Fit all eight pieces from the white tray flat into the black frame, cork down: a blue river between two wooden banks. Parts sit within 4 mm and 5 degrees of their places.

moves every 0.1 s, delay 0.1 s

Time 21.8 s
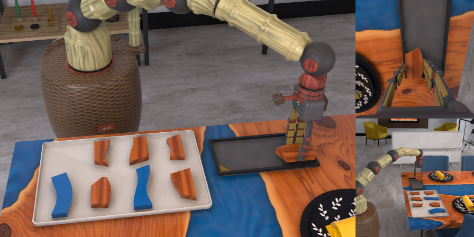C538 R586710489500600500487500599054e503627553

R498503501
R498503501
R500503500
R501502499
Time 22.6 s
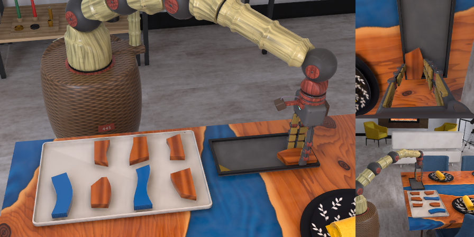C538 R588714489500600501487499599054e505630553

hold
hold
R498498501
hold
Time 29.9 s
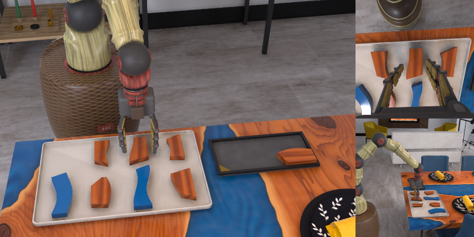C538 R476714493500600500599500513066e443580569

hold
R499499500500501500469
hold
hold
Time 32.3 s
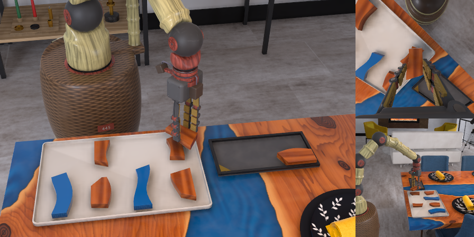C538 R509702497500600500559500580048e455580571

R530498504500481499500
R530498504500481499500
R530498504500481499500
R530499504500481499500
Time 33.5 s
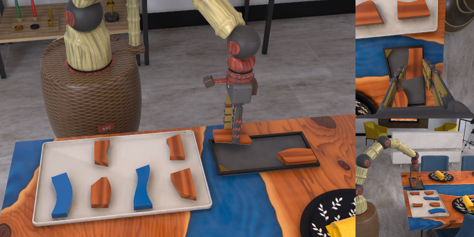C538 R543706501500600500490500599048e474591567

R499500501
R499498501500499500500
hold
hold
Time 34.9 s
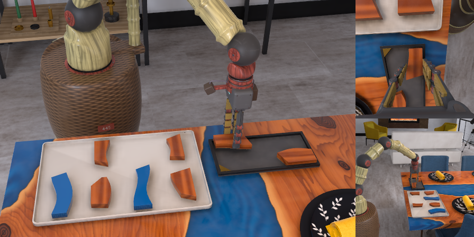C538 R543711501500600500487500599048e476593565

R499504501
R498503501
R496502503
R495501503
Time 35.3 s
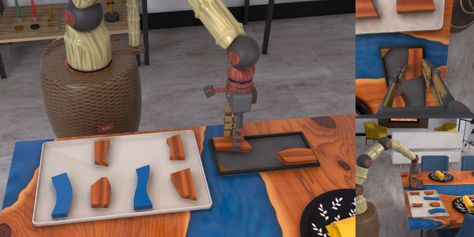C538 R543713501500600500487500599048e476594565

R497500502
R498499501
hold
R498499501
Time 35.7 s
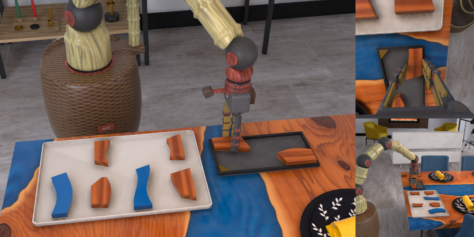C538 R542714502500600500488500599048e476593565

hold
hold
R498499501500500500510
R498499501500500500509
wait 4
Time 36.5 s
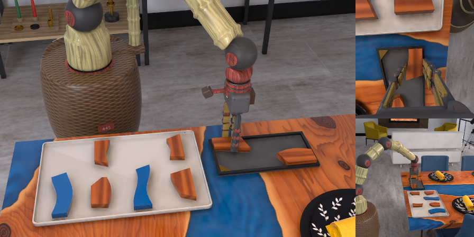C538 R542714502500600500488500599056e476593565

hold
hold
R500493500499500499505
R499485500499501499500
R499481501497503497500
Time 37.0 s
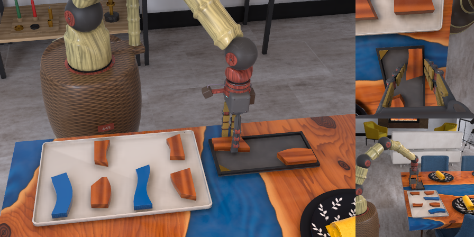C538 R542714502500600500488500599057e475593566

R499484501494506493500
R499487500491508490500
R498487499490509488500
R498486500491510487500
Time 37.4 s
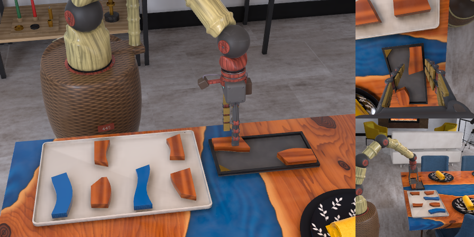C538 R543707501509599491496509600062e470587571

R497486500491510487500
R495486499491511487500
R492487499492511486500
R490487498493511486500
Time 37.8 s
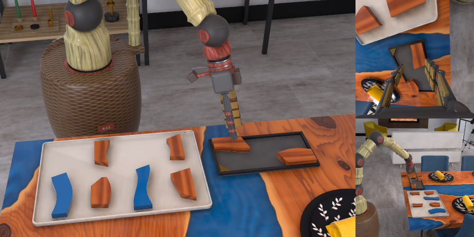C538 R541702501527592473517523596062e458579581

R487488498495512487500
R485490498497513488500
R482492498498514488500
R479495498501515490500
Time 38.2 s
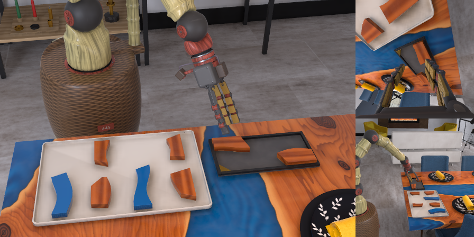C538 R537698500537585462536524590062e452577586

R477497497504516492500
R476498497506516493500
R476499497506517493500
R476498497506517494500
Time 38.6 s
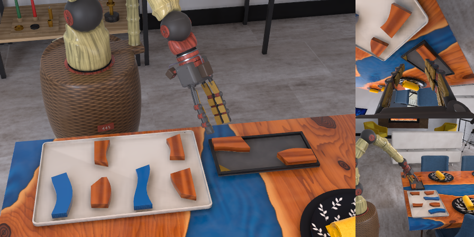C538 R528697499539581457559514580062e446575589

R476499497507516494500
R476499497507516495500
R477499497509516497500
R479500498511515500500
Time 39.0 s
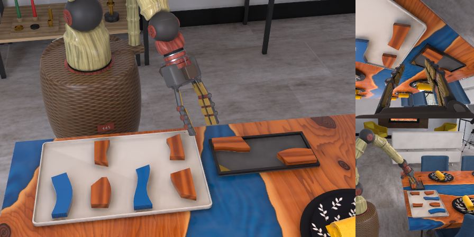C538 R518697497536582456577500563062e443574591

R481501498513514502500
R482502499513513504500
R483503499514512505500
R485504500514511506500
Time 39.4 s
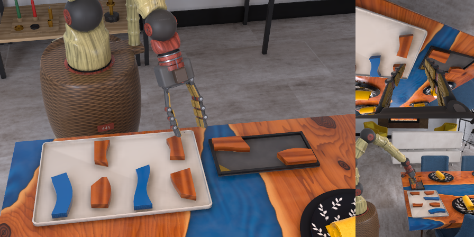C538 R510698496526590465589492545062e443573588

R487504499514511506500
R488505500514511507500
R490506500513510507500
R493507501512509506500
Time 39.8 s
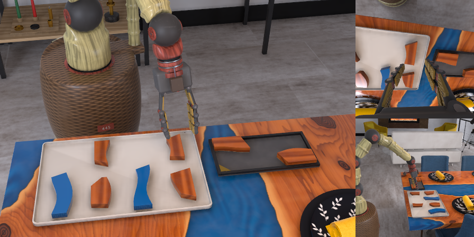C538 R504701496512598482596493528062e447575581

R495507501510507506500
R496505501508506505500
R498503501506505504500
R498501501504503502500
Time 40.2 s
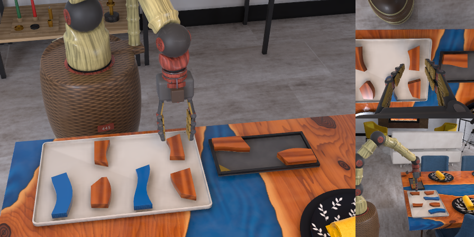C538 R502704496502600496599498516062e451579573

hold
hold
R499499501500500500500
hold
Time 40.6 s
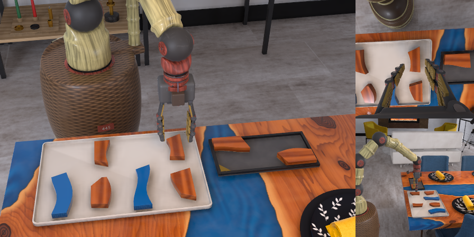C538 R502705496500600500599500513062e453580571

hold
R499498500
hold
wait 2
R499509501500500500489
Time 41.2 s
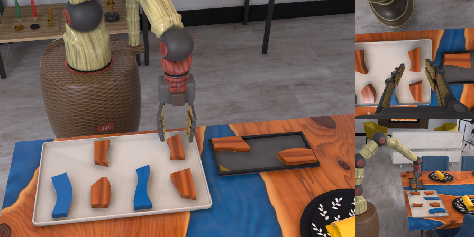C538 R502705496500600500599500513062e453580570

R499519501
R500521501
R500514501
R499506501
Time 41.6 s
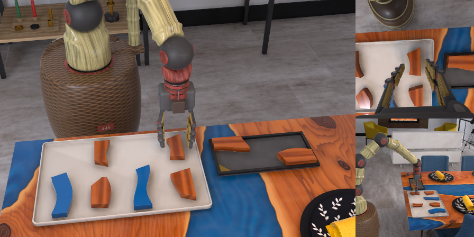C538 R502712496500600501599500513062e455583568

hold
hold
R499499501500500500471
hold
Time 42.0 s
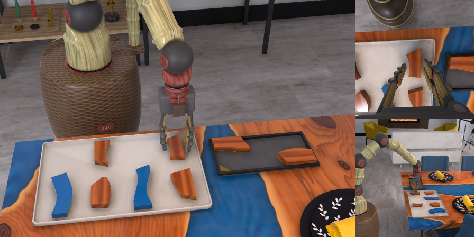C538 R502714496500600500599500513051e455583567

hold
hold
hold
hold
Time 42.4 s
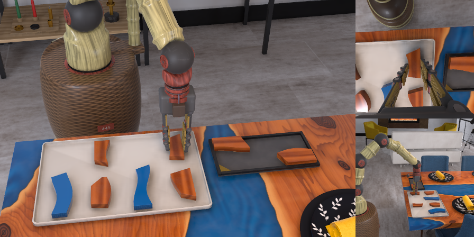C538 R503714496500600500599500513035e455583567

hold
hold
R499488500500501500500
R499479500500503500500
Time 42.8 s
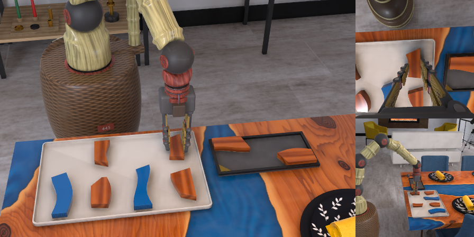C538 R502714496500600500599500513035e455583568

R503473499500508499500
R507475499500514500500
R516482497500517500500
R523490495500519500500
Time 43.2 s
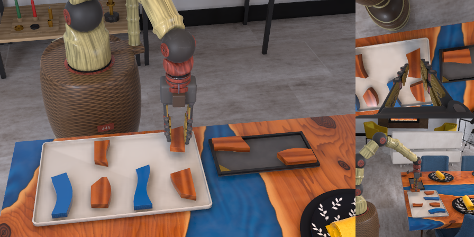C538 R504705496500600500600500501035e454580570

R527494493500519500500
R528497494500519500500
R528498495500519499500
R528498494499519499500
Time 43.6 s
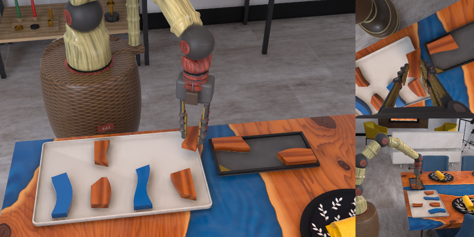C538 R517702493499600501595501469035e461585566

R527498494499519499500
R527499495500519499500
R528498494500519499500
R528498494500520500500
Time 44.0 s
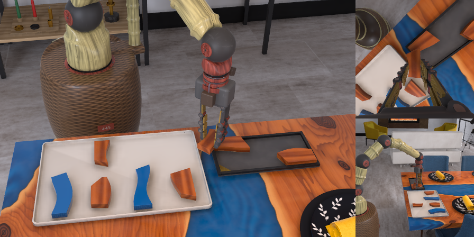C538 R530702490500600500583500444035e469589563

R528498494499520500500
R528498495499519499500
R528498494500519499500
R527498494500519499500
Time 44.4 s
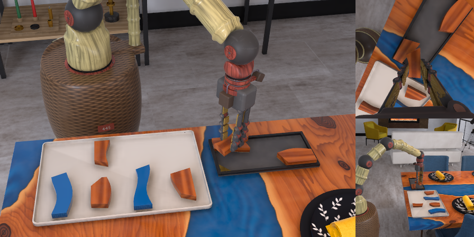C538 R542702488500600500563500422035e476596559

R528499494499519499500
R527499495499519500500
R527500495500518500500
R525502495500517499500
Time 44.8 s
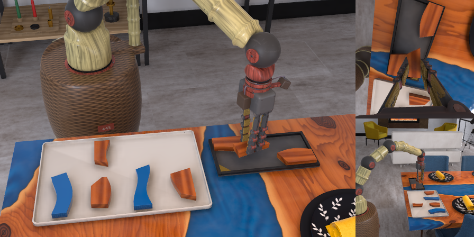C538 R553702485499600500541500409035e482601557

R519505496500515499500
R514506497499512499500
R508507499499509499500
R504506500500507499500
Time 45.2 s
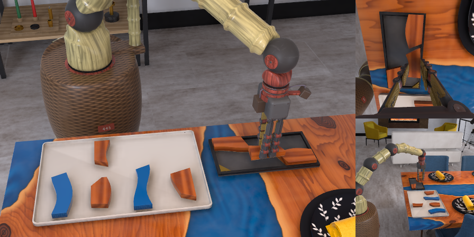C538 R563706483500600500518500402035e489610553

hold
R499499500
hold
hold
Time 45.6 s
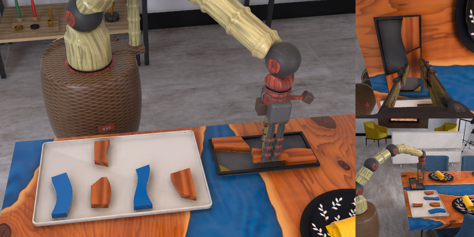C538 R564707483500600500514500401035e489610553

hold
R499498501
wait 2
R498499501
R497501502
R496502503
R497503502
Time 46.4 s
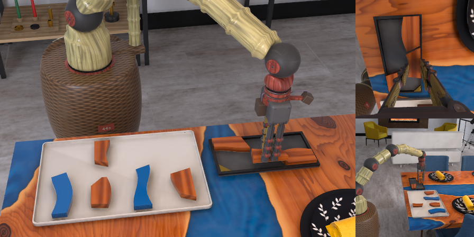C538 R564708483500600500514500401035e489610553

R498503501
R499504501
R500503501
R500503502
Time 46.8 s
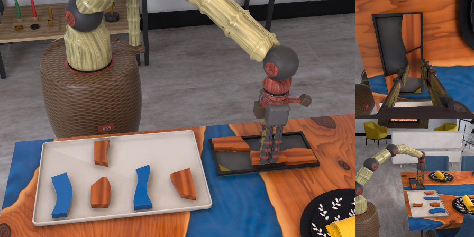C538 R563710484500600500514500401035e489611553

R500503502
R499503501
R500503499
R501503498
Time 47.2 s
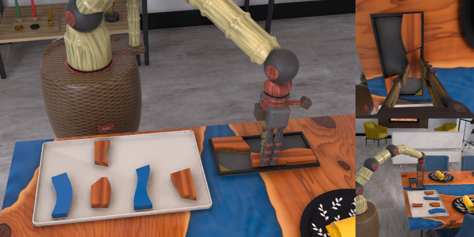C538 R564713484500600500514500401035e490612553

R501502498
hold
hold
R498498501499500500510
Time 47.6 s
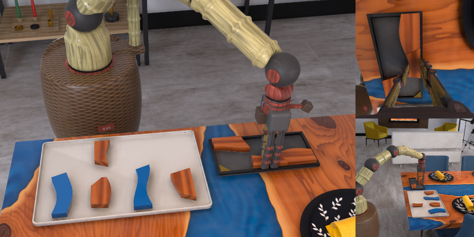C538 R565714483500600501514501401035e491613552

R498498501500500500508
R499498501500500500500
hold
hold
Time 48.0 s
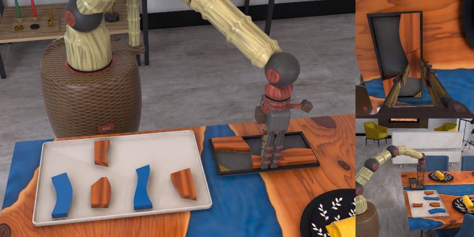C538 R565714483500600500514500401035e491613552

hold
R498498501500500500535
R498492500
R498482500499499499500
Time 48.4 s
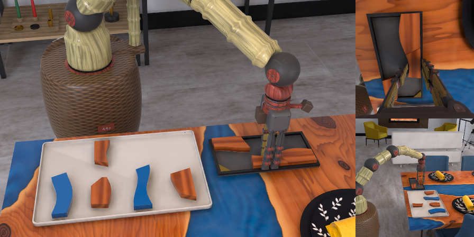C538 R565714483500600500514500401043e491613552

R498475500495496495500
R497474500492493492500
R492475499490492491500
R487476497488491490500
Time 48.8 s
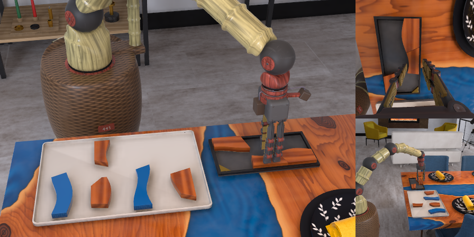C538 R564706483506600494519493402051e486605556

R481481495487490490500
R475486493486490491500
R471492492486490493500
R469495492485490494500
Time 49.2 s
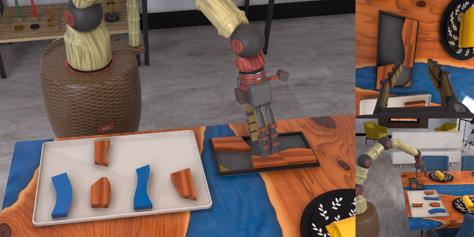C538 R557698480523595477530471409077e473591565

R467497491485490496500
R465498491485490498500
R462498490485489501500
R459498489486488503500
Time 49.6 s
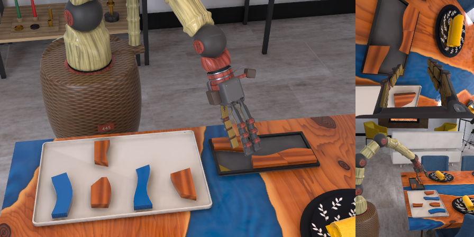C538 R543697476534586461540450424077e461584571

R456498488488488506500
R453498488489488510500
R453499488491488512500
R453498488492488513500
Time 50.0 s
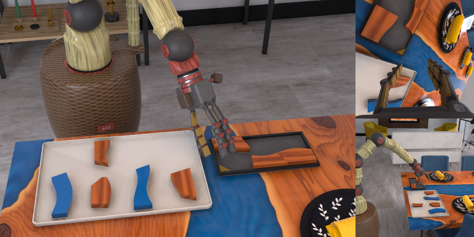C538 R525697471535580452557441443077e452581574

R452499488493488513500
R452498488493488513500
R452499488494488514500
R453498488495489514500
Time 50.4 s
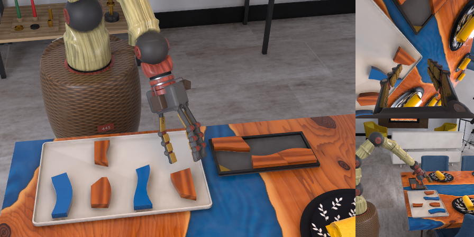C538 R505698466529580448576448462077e445579575

R454499488498489514500
R455499489501489515500
R458499490504489515500
R461499491507489514500
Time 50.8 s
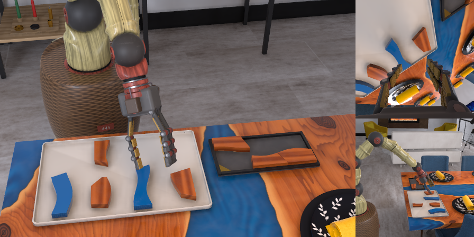C538 R486698461521584450591464479077e440578574

R464498491510490513500
R466499492511490512500
R468500493512490511500
R469501494513490509500
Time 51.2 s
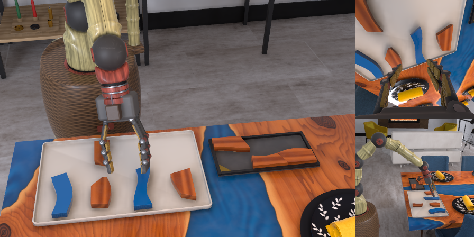C538 R469698456510594466599486493077e437580565

R472503494514491508500
R474506495514491507500
R479509496513492505500
R485511498511493503500
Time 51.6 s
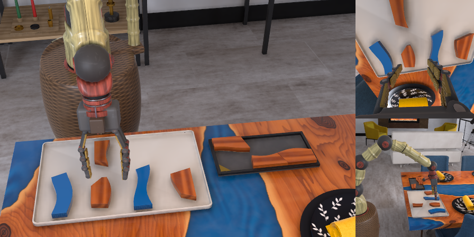C538 R458700454504599485600497504077e436584556

R490510499509495503500
R495509501507496502500
R499505501
R500501501501499500500
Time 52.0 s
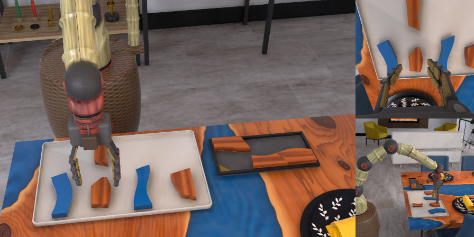C538 R454705453501600499599499513077e436590547

hold
hold
hold
hold
hold
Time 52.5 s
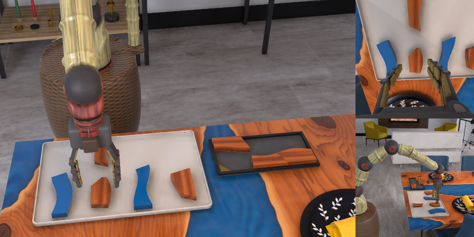C538 R454706453501600500599499514077e436591546

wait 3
R500498501
hold
hold
R502509502500500501489
R503518502
R503520502
R501514501
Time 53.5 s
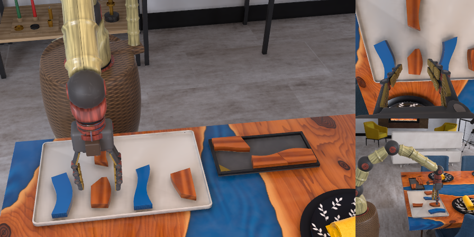C538 R455710453500600500599500514077e437592545

R499507502
hold
hold
R500498500500500499472
